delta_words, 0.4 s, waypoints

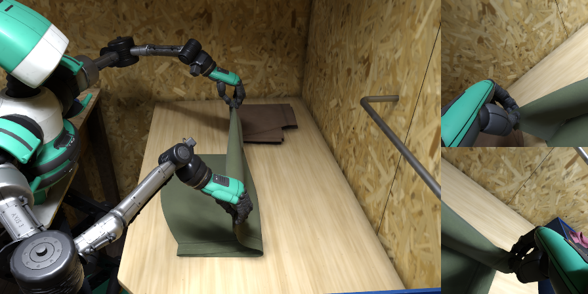R 23 640 681, 15 99 -1, 99 -15 -3, 0, tips 16 46 121, 20 61 125, 4 59 125, -12 54 122, -27 57 109. L 31 547 1097, 15 99 0, -99 15 2, 0, tips 15 -46 121, 17 -60 126, 4 -57 125, -12 -52 122, -28 -55 109. Base. Camera 773, -1 54 84, 100 2 0

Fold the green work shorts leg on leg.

R right 6 down 4 tipaway 0t503522488i500480492m501492497r500500500l500500500 L right 7 down 4 tipaway 0t504476487i503522491m500507497r500500500l500500500 B493500501
